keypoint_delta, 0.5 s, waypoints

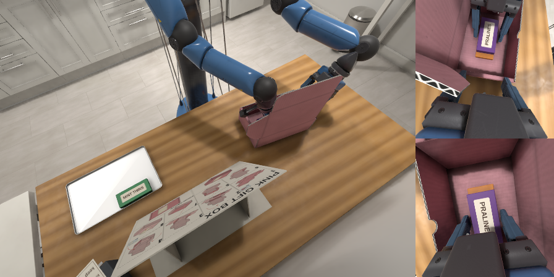R 216 662 442, 32 94 12, 36 0 -93, 67. L 351 607 498, -51 84 -18, -34 0 94, 80. Base. Camera 692, -6 87 48, 100 6 0

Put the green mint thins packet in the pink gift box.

R501464500501499499498499498 L498503500500501504505501496 B500500500
